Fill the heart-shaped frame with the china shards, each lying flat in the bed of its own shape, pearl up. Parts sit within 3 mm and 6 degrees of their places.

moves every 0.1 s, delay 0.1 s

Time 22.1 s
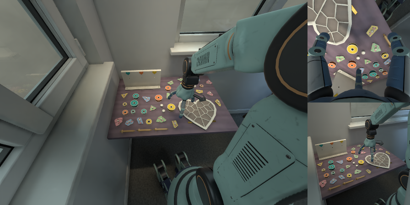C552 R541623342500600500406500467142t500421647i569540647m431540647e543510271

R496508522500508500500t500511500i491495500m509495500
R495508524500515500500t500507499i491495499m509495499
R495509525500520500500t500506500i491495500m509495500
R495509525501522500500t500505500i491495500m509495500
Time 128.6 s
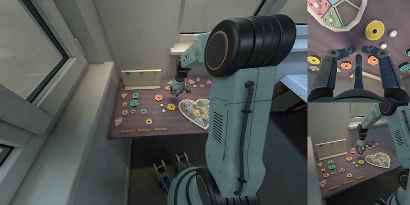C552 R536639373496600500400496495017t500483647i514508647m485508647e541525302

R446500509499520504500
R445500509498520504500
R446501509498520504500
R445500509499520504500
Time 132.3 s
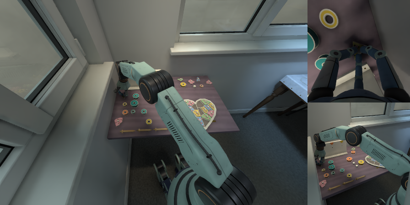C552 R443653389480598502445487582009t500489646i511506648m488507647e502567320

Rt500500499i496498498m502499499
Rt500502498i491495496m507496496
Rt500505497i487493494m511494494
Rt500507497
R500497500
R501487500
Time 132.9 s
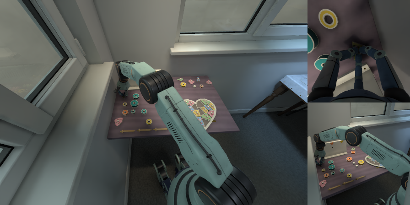C552 R443653389480598502445487582006t500490646i510505647m489506646e502567320

R507477498500503500500
R518470493499510499500
R531475487497515498500
R542486482496519497500
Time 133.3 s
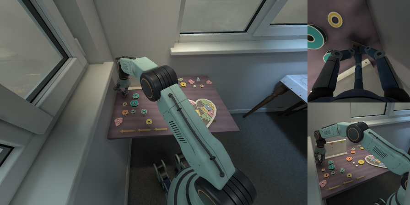C552 R446645388481598502450488586006t500490646i510505647m489506646e505558317

R547496480496521497500
R548499480497523497500
R549500480497525496500
R549500480496526496500
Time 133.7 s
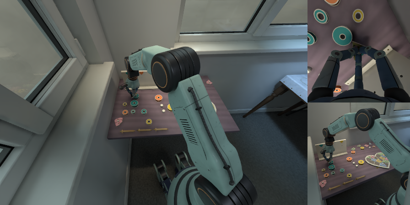C552 R466641379485599503479494598006t500490646i510505647m489506646e515541310

R550500480497527497500
R550500479497528497500
R549500479497529496500
R548500480498530496500
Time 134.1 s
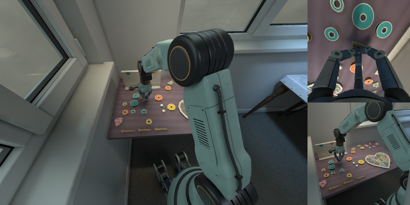C552 R490641369491600504525498597006t500490646i510505647m489506646e526528301

R548500480499531496500
R549500480499531496500
R549500480499531496500
R548500480500530496500
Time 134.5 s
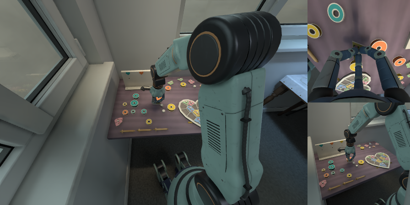C552 R509642361498600505561498579006t500490646i510505647m489506646e532522296

R548500480501531497500
R549500480501531497500
R549500480502530497500
R549500480502529496500
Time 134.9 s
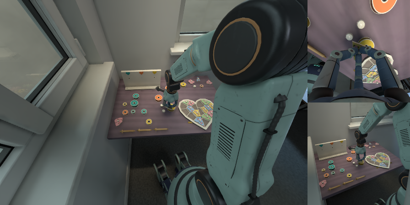C552 R530642352504600505590494543006t500490646i510505647m489506646e538517288

R549500480502528497500
R548500480503528497500i489496494
R549500480503527497500
R550500480503525497500
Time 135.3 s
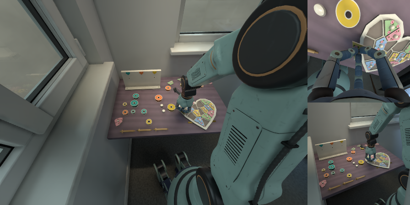C552 R551642342510599506599490501006t500490646i510505647m489506646e543513282

R549500480503523497500
R549500480504521497500
R546501482503519498500
R540503484502515498500
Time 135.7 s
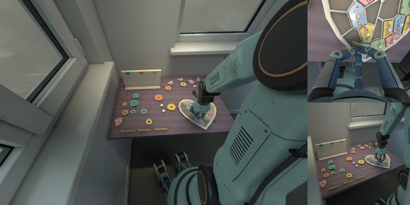C552 R575642332516598507592488462006t500491646i509505647m489506646e547511277

R530507488502510498500
R518511493501505498500
R509512497500502499500
R504509500t500504498i493496497m508498497
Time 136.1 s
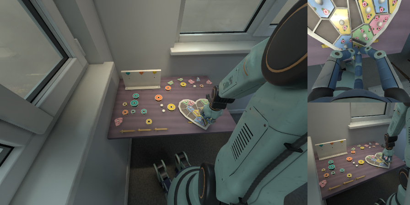C552 R586645327518598507586487450006t500491646i509505647m489506646e550512280

R501506501
R500504500
R500502500i492496496
R500501500i494496496m504497498
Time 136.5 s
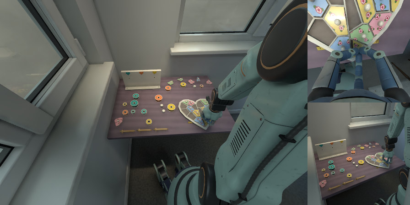C552 R587648327519598507585487450000t500492645i507504646m493505645e551513282

Rt500503499i493496496m505496498
Rt500501502i497498501m501499502
Rt500502502i497499501m501499502
Rt500503501m503498501
Rt500502499i495498498m503498499
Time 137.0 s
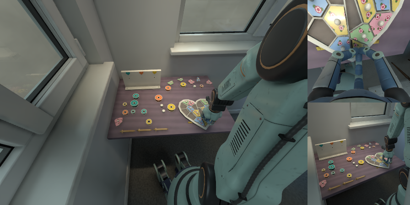C552 R587648327519598507585487450000t500492647i507504648m493505647e551513282

R500496500t500501498i496498497m502498498
R500489500t500497499i501500498m498501498
R500483500t500493499i506504498m494503499
R500480500t500492500i508505499m493504500
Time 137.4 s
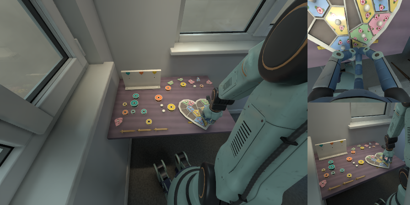C552 R586646327519598507586487450001t500491647i507504647m493504647e550512280

R500484500
R500492500
hold
hold
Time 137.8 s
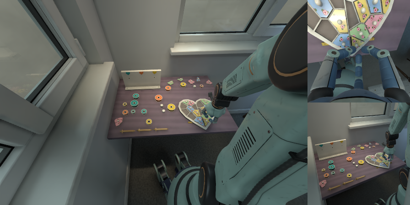C552 R587639327519598507586487450017t500484647i514508646m486508647e548510275

hold
hold
R501499499500497504500
R502497498500494508500
R503496498500492510500
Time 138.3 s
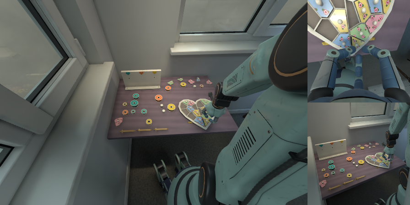C552 R587639327516598507587489451017t500484647i515509646m486508647e548510274

R503497499500492510500
R502500500500494507500
R500503500
R500504500
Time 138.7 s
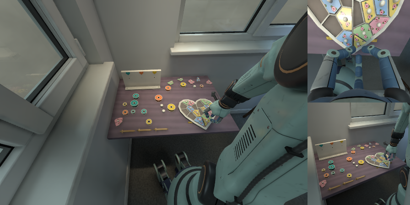C552 R587638326502600508592501460017t500484647i515509646m486508647e550510275

hold
hold
hold
R499508500501500499500
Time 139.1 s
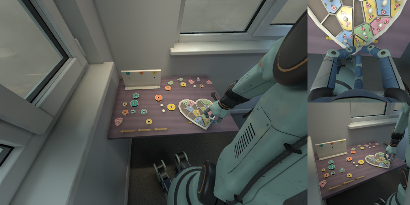C552 R587639326502600508592501461017t500484647i515509646m486508647e551511276

R499516501
R500521502500500499500
R500521502500500499500
R500517501
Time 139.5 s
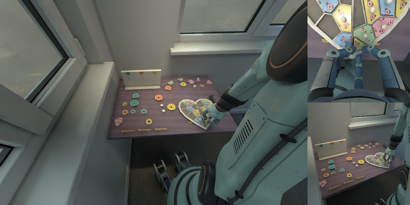C552 R587646327503600509592500461017t500484647i515509646m486508647e553512280

R500512501
R501506501
hold
R500500500
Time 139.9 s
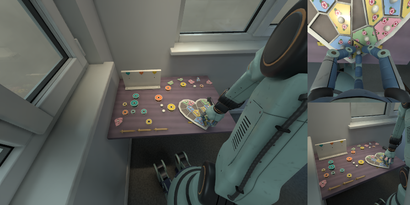C552 R587650327504600509592500461017t500484647i515509646m486508647e555515285

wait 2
R500501500
R500502500
Rm499501500
hold
Rt500499500
hold
Rt500504500i497498500m503498500
hold
Rt500504500i497498500
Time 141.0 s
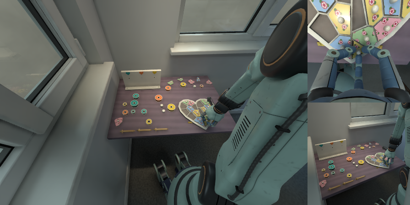C552 R587650327504600509592500461014t500485646i514508646m487508646e555515285

Rt500504500i497498500m504498500
Rt500499500i497498500m499500500
Rt500499500i496498500
Rt500501500i499500500m501499500
Rt500505498i497498498m506497498
Rt500509496i494496496m510495495
Ri492495495m510494494
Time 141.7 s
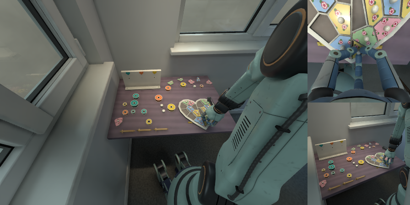C552 R587650327504600509592500461008t500488646i510506646m489507646e555515285

R500500500m509494495
R500493500
R500485500
R499482500496498502500
R499484500491495503500
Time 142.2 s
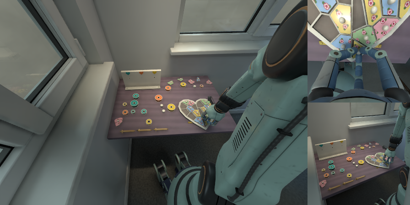C552 R587647327504600509592500461007t500489646i510505646m489506646e554513282

R500496501492496502500
R500508500
R500511500
R500508500
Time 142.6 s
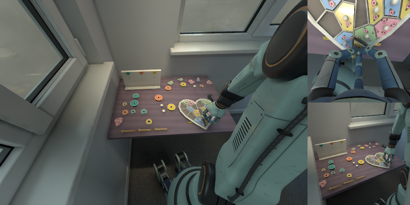C552 R587645327500600500594500465007t500489646i510505646m489506646e555514284

R500505500
R500503500
hold
R500501500
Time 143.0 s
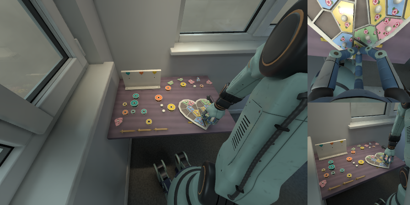C552 R587648327500600500594500465007t500489646i510505646m489506646e556515286

hold
hold
hold
R499502500
R499504500
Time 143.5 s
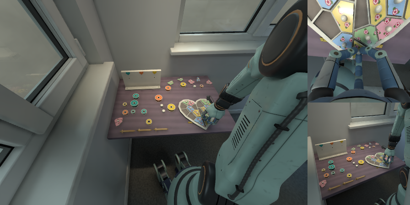C552 R587648327500600500594500465007t500489646i510505646m489506646e556515286

R499505501
R500505501
R500505500
R500504500
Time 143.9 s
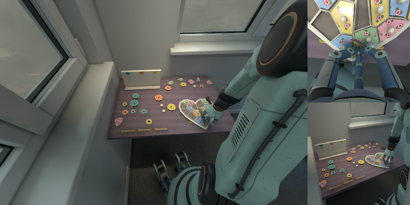C552 R587650327500600500594500465007t500489646i509505646m489506646e556516288

R500503500
R500502500
hold
R500501500
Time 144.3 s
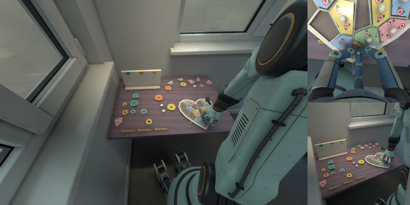C552 R587651327500600500594500465008t500488646i510506646m489507646e557516289

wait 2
Rt500503499i496498498m504497498
Rt500501500i499500500m501500500
Rt500498500i502501500m498501500
Rt500496500i503501500m497502500
Rt500497500
Rm498501500
R500500500i501501500
R500499500t500498500i501501500
R500493500500499500500
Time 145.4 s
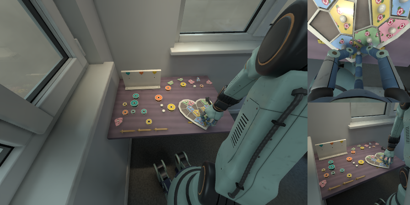C552 R586651327500600500594500465013t500486646i512507646m487508646e557516289

R499484500500498501500t500499500i501501500
R491476500500492501500t500499501
R478473500500481501500i501501501
R464478500500471501500m499500501
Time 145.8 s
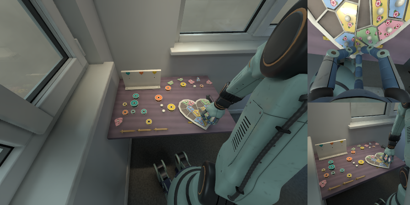C552 R584644327499600500597501474016t500484646i513508646m486508646e552512281

R452488501501464502500
R447497501501460503500
R446500501501456503500
R446500501502453503500
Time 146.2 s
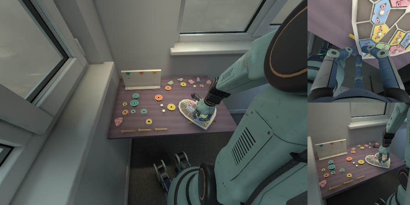C552 R566639328497600500598502521017t500484647i514508647m485509647e547510275

R448501501503453503500
R449501501504452503500
R449501501504451503500
R451500500504451503500
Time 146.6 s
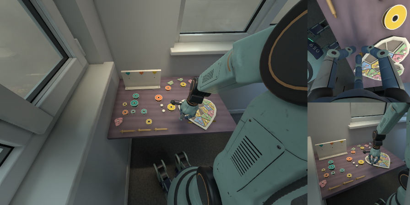C552 R544639329494600501561503579017t500484647i514508647m485509647e544510272

R452500501504451503500
R452500501505452503500
R453501501506452503500
R453501501506452503500
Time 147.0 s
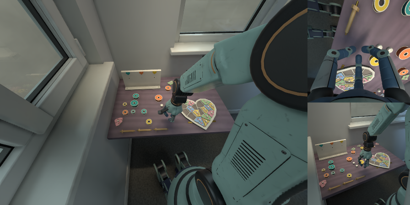C552 R523639329490599502492497600017t500484647i514508647m485508647e541510273

R453500501506452502500
R452500501507452502500
R452501501508452503500
R451500501508452503500
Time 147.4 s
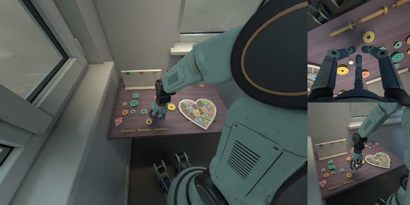C552 R502639330486599502429489569017t500484647i514508647m485508647e537512277

R451500501508453502500
R448500500509453502500
R448500500509454502500
R446500501510454502500
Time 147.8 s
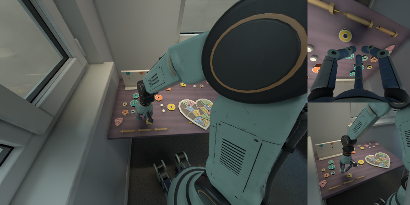C552 R481639331482598503402482504017t500484647i514508647m485508647e530515281

R446500501510458502500
R448501501509463502500
R450501501508467501500
R458502500506475501500
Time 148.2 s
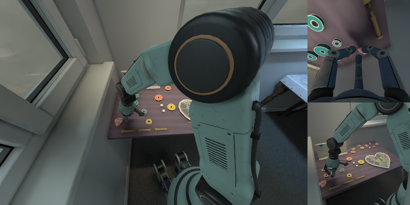C552 R457639332478598504420484442017t500484647i514508647m485508647e520520286

R467504500504484501500
R480506500502492501500
R492506500
R499504501
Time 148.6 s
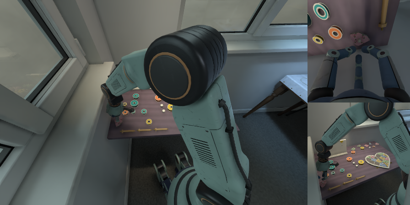C552 R443641332477597504439489422017t500484647i514508647m485508647e512525289

hold
hold
hold
R501509499
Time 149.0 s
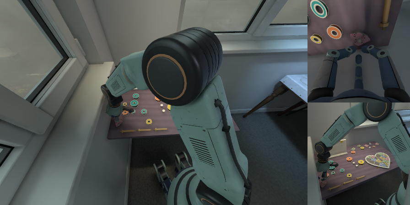C552 R442642332477597504439488422017t500484647i514508647m485508647e511526289

R501517499
R501522499
R501522500
R501519500
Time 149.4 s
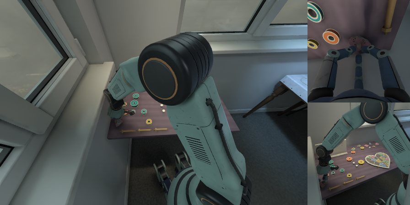C552 R443649332477597504439488422017t500484647i514508647m485508647e509528291

R500512500
R500506500
R500503500t500499500i501500500
hold
Rt500498501
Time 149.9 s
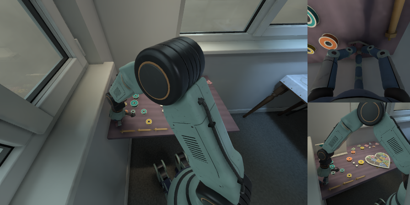C552 R443653332476597504439488422016t500485646i513509646m485508647e507531293

hold
Rt500497501i502500501
hold
Rt500496502i503500501
hold
hold
Rt500496502
hold
Rt500495502i503501502
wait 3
Ri504501502
hold
Rt500495503i504502502
hold
hold
Rt500494502i504502501
hold
Ri504502501
Rt500494502i504502501
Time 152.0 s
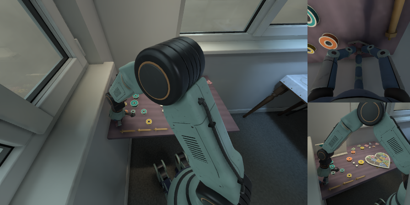C552 R443653332476597504439489422018t500484647i515508647m485508647e507531293

hold
Rt500494502
hold
Rt500494502i502502502
hold
hold
hold
hold
Ri502502501
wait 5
Rt500496502i501502501
hold
hold
hold
Rt500497502i500501501m502499500
Rt500504500i496498500m505497499
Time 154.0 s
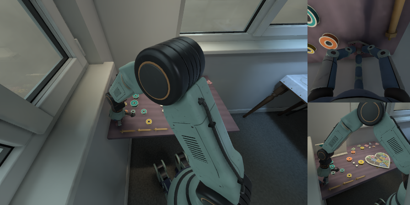C552 R443653332476597504439489422018t500483647i515509647m485508647e507531293

Rt500505500i496497500m505497500
Rt500506500i495496500m505497500
Rt500505500i496497500m500501500
R500503499t500505500i500499500m500501499
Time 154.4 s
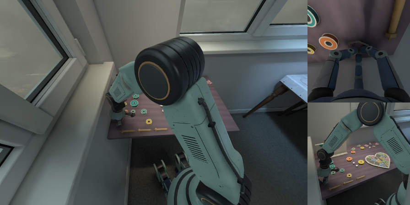C552 R443653332476597504439489422008t500489647i510507647m489506647e507531293

Rt500502499i497498498m506497498
Rt500504497i493495495m511494495
Rt500506496i490493494m513492494
R500496499
R501486499i491495495m511494494
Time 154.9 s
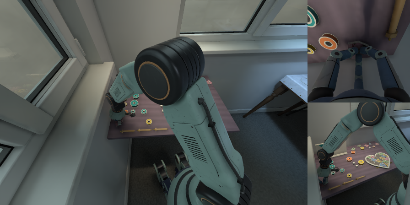C552 R443653332476597504439488422006t500490646i510506646m489505647e507530292

R509476502498505499500t500505497i492497496m509496495
R522472505496513498500t500503499i496498498m505498497
R535478509495521498500t500504498i495497497m506497496
R546489511494525497500t500501502i499500502m502499502
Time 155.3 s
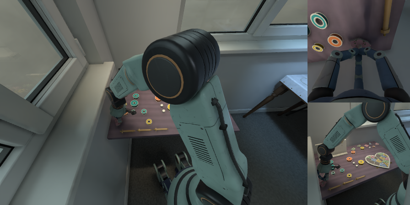C552 R447645333478598503432487428000t500492645i506504645m494503645e512526290

R551497512494527496500t500502502
R552500513494530496500t500503501i498499501m503499501
R553500513494533495500t500502499i498499499m503499498
R550500512494532495500t500505497i494496497m507496496
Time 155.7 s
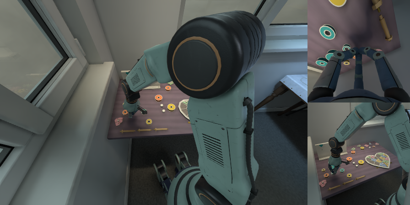C552 R472642338484599503406486469000t500492648i507504647m493504648e524520288

R531500508496520497500
R510500503499507498500t500505498
hold
hold
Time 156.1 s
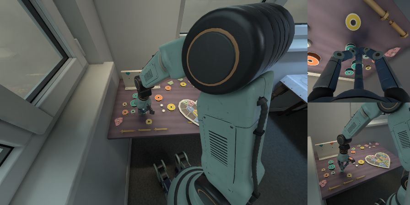C552 R483641340488599501401488494000t500493647i507504647m494504647e527519288

R500500500500500500500
hold
hold
hold
